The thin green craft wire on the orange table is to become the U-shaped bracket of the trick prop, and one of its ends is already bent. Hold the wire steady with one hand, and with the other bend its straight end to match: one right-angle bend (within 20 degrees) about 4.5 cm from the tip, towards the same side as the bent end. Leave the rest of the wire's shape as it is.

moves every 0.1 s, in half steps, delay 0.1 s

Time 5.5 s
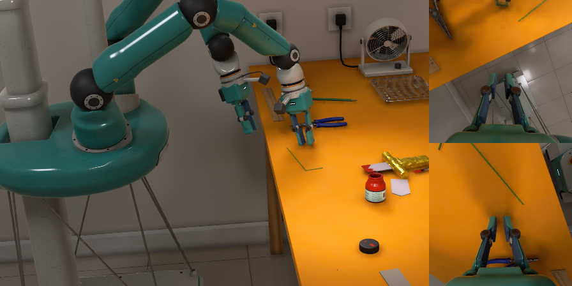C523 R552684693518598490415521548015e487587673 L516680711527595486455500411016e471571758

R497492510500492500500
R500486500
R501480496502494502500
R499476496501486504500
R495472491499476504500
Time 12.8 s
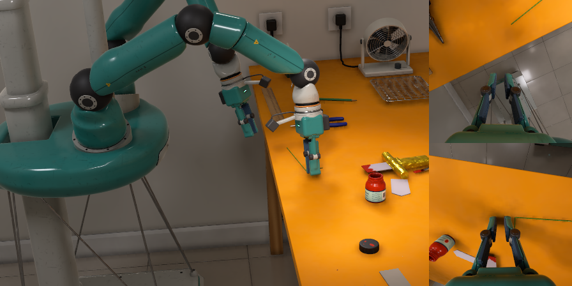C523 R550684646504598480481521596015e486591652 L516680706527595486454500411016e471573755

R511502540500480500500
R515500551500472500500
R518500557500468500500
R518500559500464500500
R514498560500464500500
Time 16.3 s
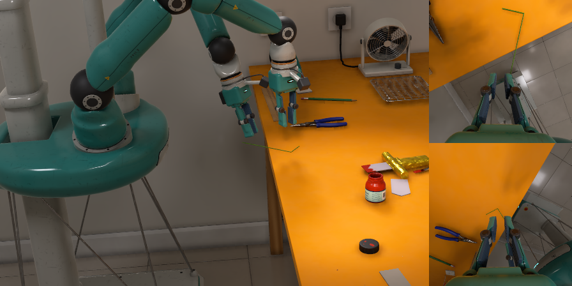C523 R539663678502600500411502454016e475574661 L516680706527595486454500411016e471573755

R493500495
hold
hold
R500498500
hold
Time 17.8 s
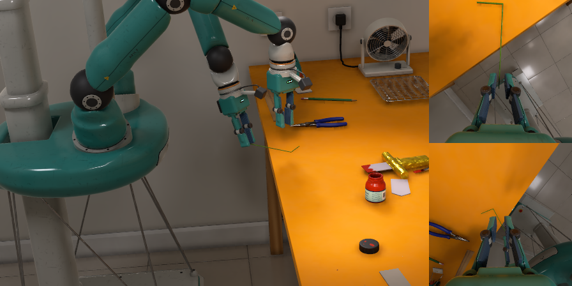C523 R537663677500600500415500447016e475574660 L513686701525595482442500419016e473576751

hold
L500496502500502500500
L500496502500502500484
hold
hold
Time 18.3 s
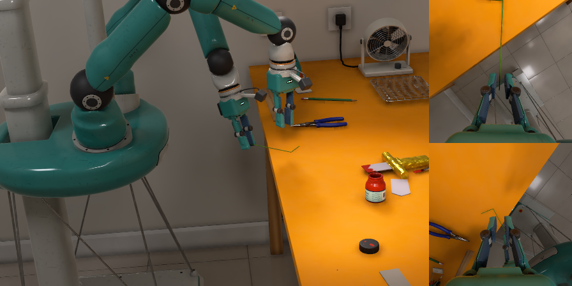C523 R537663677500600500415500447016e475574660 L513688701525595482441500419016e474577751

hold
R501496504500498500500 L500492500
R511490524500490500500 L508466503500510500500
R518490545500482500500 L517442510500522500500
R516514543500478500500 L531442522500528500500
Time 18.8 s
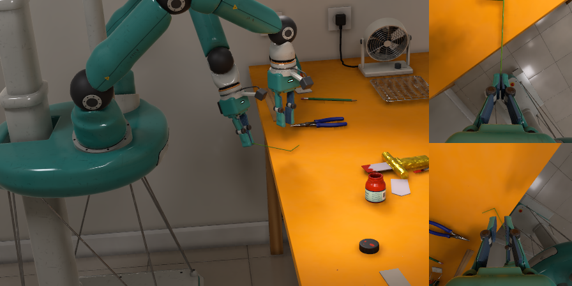C523 R538663679500600500417500444016e475574661 L514685702525595482439500421001e473575752

R511540526500478500500 L543460526500526500500
R507534511500486500500 L532480518500516500500
hold
hold
L496496497500502500500
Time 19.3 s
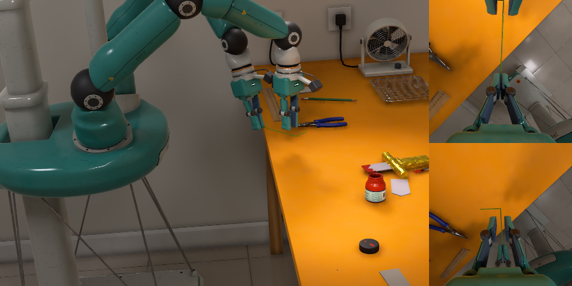C523 R541669685499600500426499433016e480578665 L521676706521595477427500432001e473573760

hold
hold
R498506500
R498516500
R498526500
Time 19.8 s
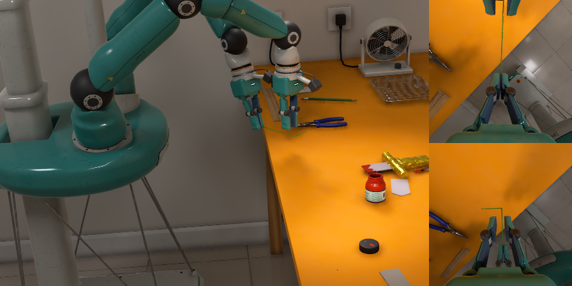C523 R541669685500600500426500433016e480578665 L521676706521595477426500433001e473573760

R500528500
R498522500
R498514500
R500506500
hold
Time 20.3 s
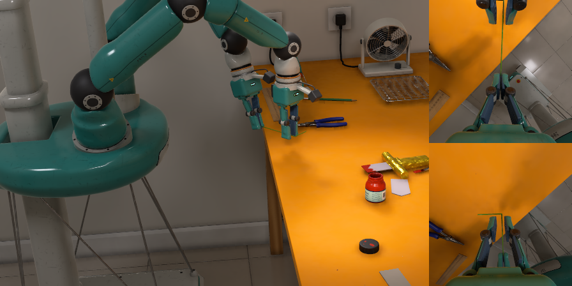C523 R541676685500600500426500433016e482581665 L521676706520595477426500433001e473573760

L500498500
R498496500500498500484
hold
hold
hold
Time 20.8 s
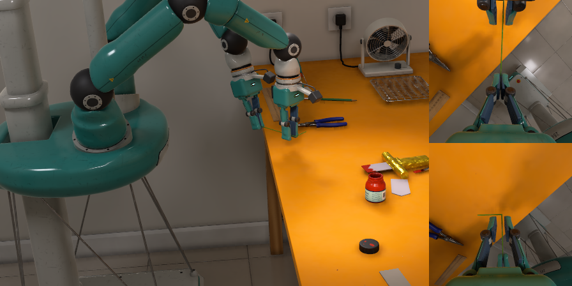C523 R541676685500600500426500432013e482581665 L521676706520595477426500433001e473573760

hold
hold
hold
L500498502500506500500
L500498502500514500500
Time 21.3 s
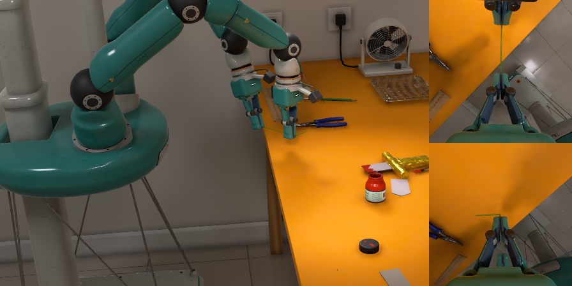C523 R541676685500600500427500432001e482581665 L521676706521595477426500433001e473573760

L501498504500524500500
L503498505500532500500
L505498505500536500500
L506498503500538500500
L506498503500538500500
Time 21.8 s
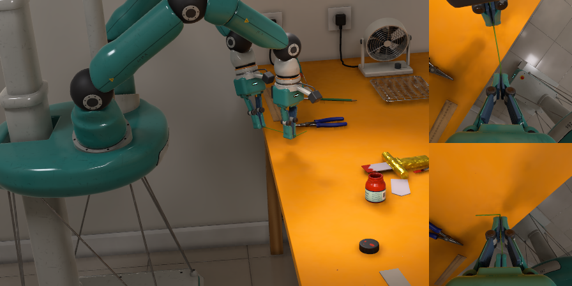C523 R541676685500600500426500432001e482581665 L522676707515595473413500451001e475574762

L506498503500538500500
L506498503500538500500
L506498501500538500500
L506498501500538500500
L508498501500538500500
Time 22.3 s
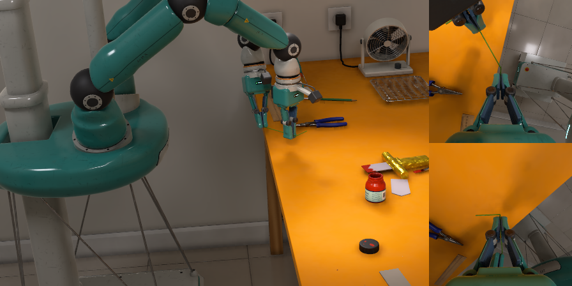C523 R541676685500600500426500432001e482581665 L524676708505595469402500482001e478577763

L508498501500536498500
L506498499500536498500
L506498499502538500500
L506498497500538500500
L506498497500536500500
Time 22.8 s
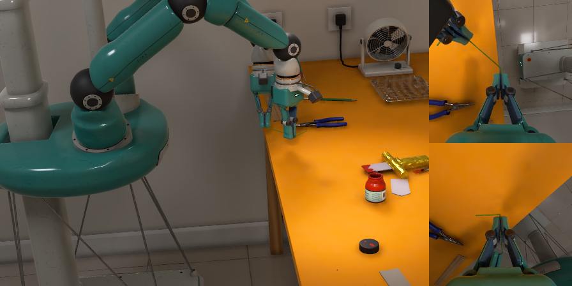C523 R541676685500600500426500432001e482581665 L527676708495595470401500516001e481582762

L506498497500536500500
L506498497500536498500
L506498497500536498500
L505498495500538500500
L505498495500538500500
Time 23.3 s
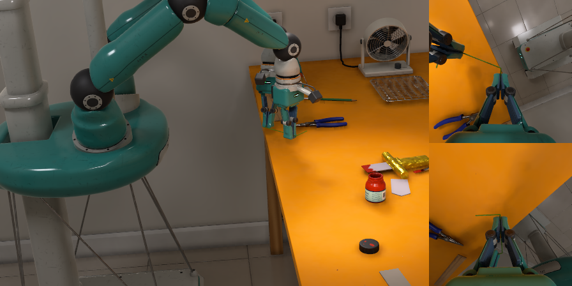C523 R541676685500600500426500432001e482581665 L529676707485595473412500548001e485587759

L505498495500536500500
L505498495500534500500
L503498494500528500500
L501498496500518500500
L498498498498510498500
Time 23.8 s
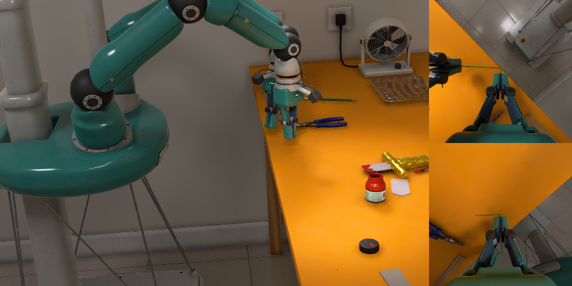C523 R541676685500600499426499432001e482581665 L531676706477595479431499573001e488594754

hold
L498498500500500500500
hold
hold
L498498500500500500514
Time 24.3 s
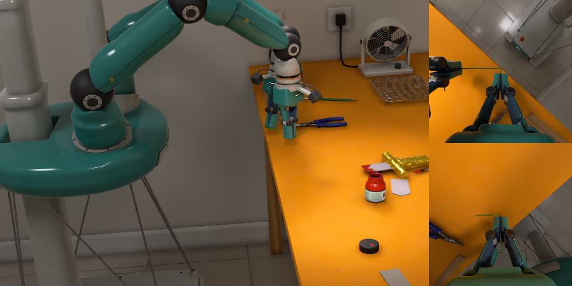C523 R541676685500600500427500432001e482581665 L531676706477595480434500575001e488595754

hold
hold
hold
hold
hold
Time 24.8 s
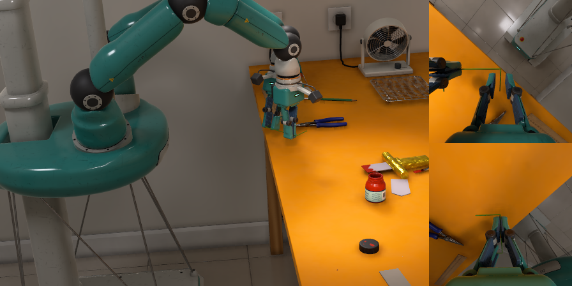C523 R541676685500600500426500432001e482581665 L530676706476595480434500575020e488595754

L500494500500500500520
L502484502
R498496500500502500500 L505470509
R499492494500506498500 L505448523
R498488488500510498500 L503434541
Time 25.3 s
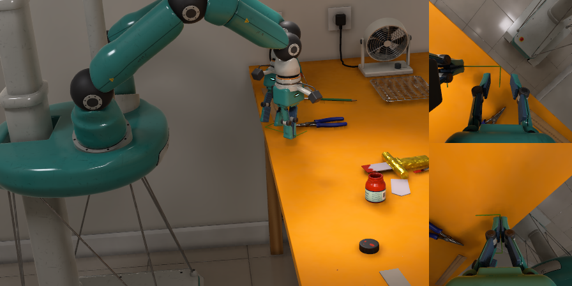C523 R541676685500600500426500433001e482581665 L531672707476595480434500575040e487594754

R496484471498516500500 L490442561
R496480455496526499500 L477458580
R498482441496534499500 L470474589
R497486433496538499500 L466482588
R498492429496538497500 L464488584
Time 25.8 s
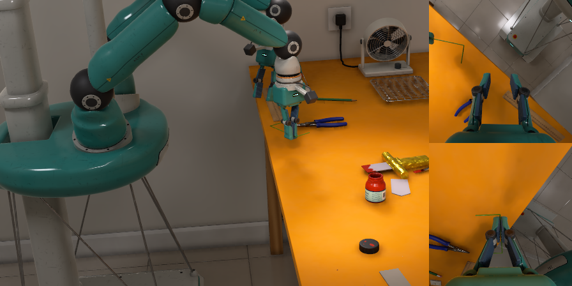C523 R541672674500600498413499451001e480579661 L527661726477595479434500575040e482581768

R498496429494538497500 L467492578
R496502429494538499500 L473496561
R497510431496540499500 L482496540
R499524437496540499500 L492496517
R497534447496536497500 L497498504
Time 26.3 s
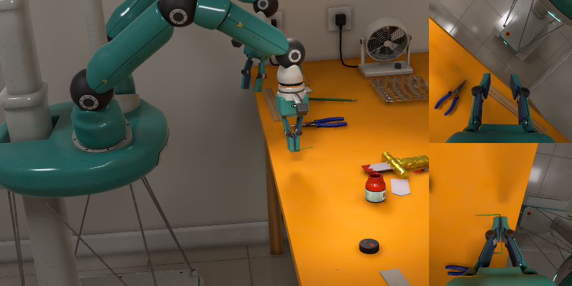C523 R540674655500600494401499486001e478580652 L520660742477595479434500575040e475573781

R496538467496530497500
R498536484496524499500
R499528494498518500500
R500516498498510498500
R498508500498504500500
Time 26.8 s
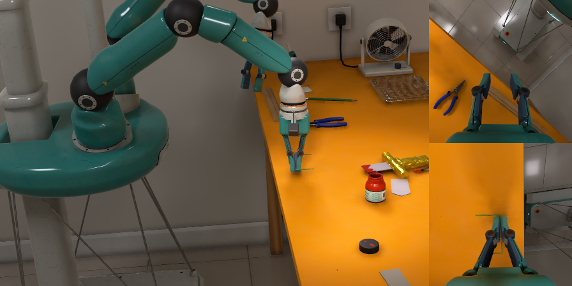C523 R540683648499600492400500510001e481585649 L520660742476595480434500575040e475573781

R498504502500502500510
hold
hold
hold
hold
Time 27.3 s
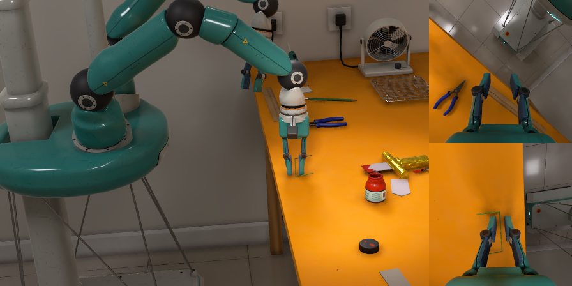C523 R540684649499600491401500511016e481586649 L520660742476595480434500575040e475573781

R500498500
hold
R498492500
R498484500
R500472500
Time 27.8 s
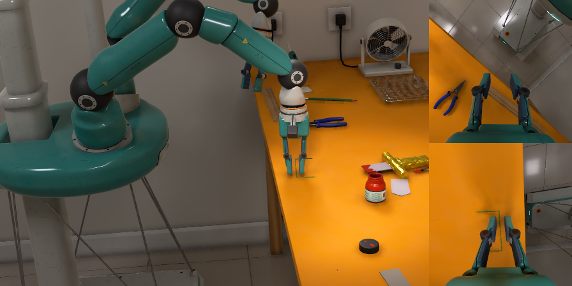C523 R540684648499600491401500511016e481586649 L520660742476595480434500575040e475573781

R496460497500500500524
R486438486
R472418470
R458418454
R450434449
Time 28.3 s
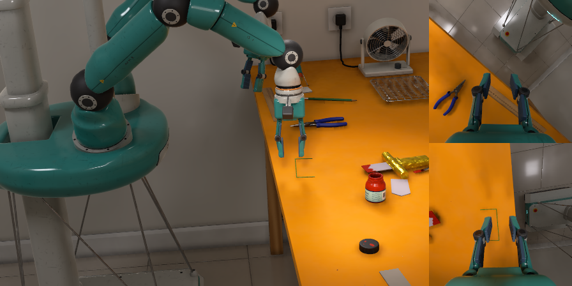C523 R536669644500600491401500511040e474579648 L520660742476595480434500575040e475573781

R461456458
R474474472
R488488486
hold
hold
